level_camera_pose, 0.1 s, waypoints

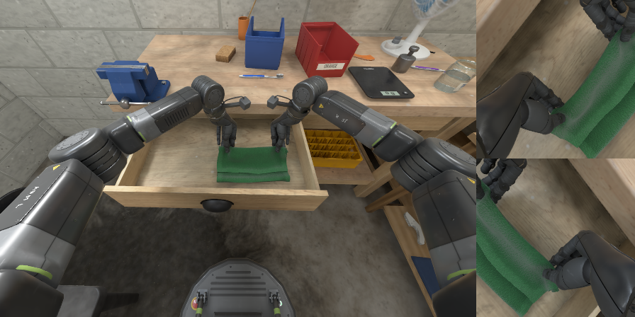R 143 492 408, -1 87 -50, -33 47 82, 1, tips 22 35 125, 21 54 127, 4 47 125, -13 47 122, -28 49 109. L -33 492 406, -1 87 -50, -35 -47 -81, 2, tips 14 -33 125, 23 -51 126, 3 -49 126, -12 -47 122, -27 -49 109. Base. Head 0 46. Camera 1272, 0 81 59, 100 0 0
R536623352499587450467547582001t500500500i500500500m500500500r500500500l500500500 L492623352499587450465453419002t500500500i500500500m500500500r500500500l500500500 B500500500 E500500

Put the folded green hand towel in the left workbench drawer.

R536625352499587450467547582000t497533485i498479491m501494496l500501500 L492625352500587451465454418000t504469487i495519491m502511494r500499500 E499500
